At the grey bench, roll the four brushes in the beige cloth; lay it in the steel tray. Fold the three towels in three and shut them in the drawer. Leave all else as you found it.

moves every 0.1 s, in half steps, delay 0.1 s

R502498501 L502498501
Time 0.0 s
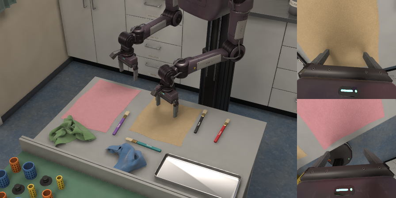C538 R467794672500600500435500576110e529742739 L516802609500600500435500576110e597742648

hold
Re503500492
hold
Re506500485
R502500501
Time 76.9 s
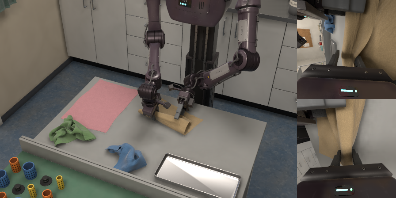C538 R502803601516593534461537416033e503738670 L527799585463547420520588542045e600726602

hold
R501498502500500500506
hold
hold
hold
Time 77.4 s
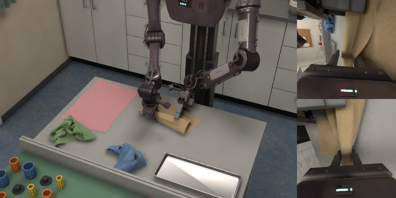C538 R502803601516593534461537416032e503738670 L527799585463547420520588542045e600726602

hold
L499498503
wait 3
L505492518e515510510
L510484531501500502503e553534546
L514480533500500500500e569540567
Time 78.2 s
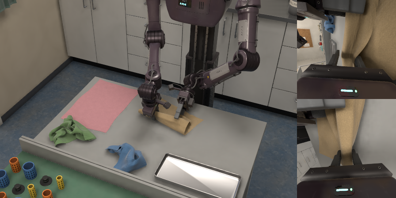C538 R502803600516593534461538416032e503738670 L527799587463547420520588542045e601727603

R500498504 L518480529e558530564
L512488518e532516537
Le510506515
L497498499
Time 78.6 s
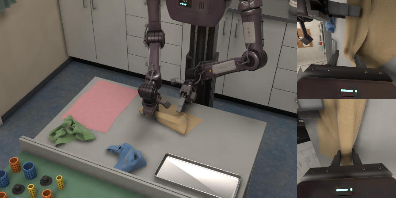C538 R502803601516593534461537416032e503738670 L530795593463547420520588543048e614733615

hold
hold
hold
hold
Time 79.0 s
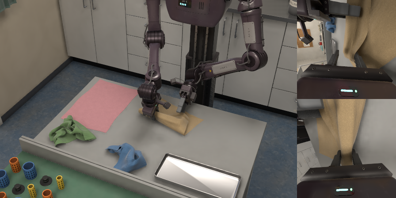C538 R502803600516593534461538416032e503738670 L530795592463547420520588543048e614733615

hold
hold
L509488509505498497497e517498506
L519478517512498493496e535496510
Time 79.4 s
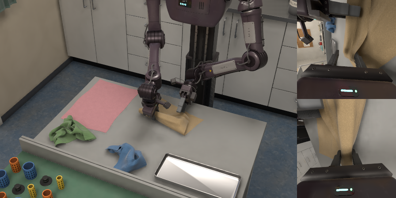C538 R502803601516593534461538416032e503738670 L530795592463548420520588543048e614733615

L522480520518500492500e545494507
L523488512522500490500e547492506
L526496506525500488496e550486504
L530500501527500487500e555480500
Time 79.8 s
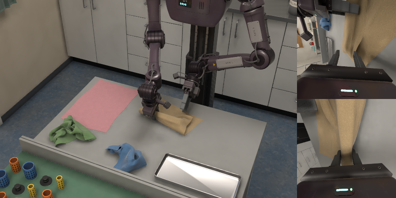C538 R502803601516593534461537416032e503738670 L535792595467562428526579556040e622732617

L534500500530500488496e557472491
L534498500530500488500e558468489
L532498500531500485496e560468501
L530500500531500485500
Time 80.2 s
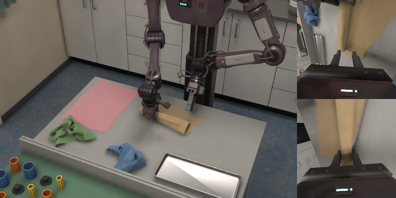C538 R502803601516593534461537416032e503738670 L542792595474579444533561572032e635727616

L524502503527500487496
L522506506525502488500
L519514505527502487496e498538616
L522524502529500486500e464550629
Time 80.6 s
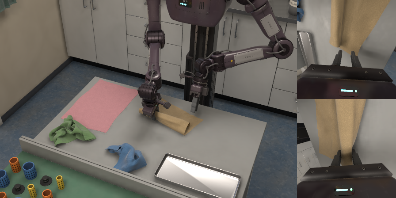C538 R502803601516593534461538416032e503738670 L547793595483591462538541583024e644726627

L521530500529500486496
L517530502527500487500
L508528502519500489496
L504526503511500494500
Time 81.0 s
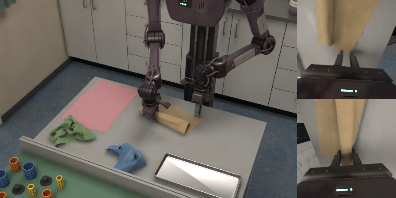C538 R502803601516593534461537416032e503738670 L551799595492598482541519589016e632736653

L502524499505500497496
L501524502504500498500
L499516503502500499497
L498506501
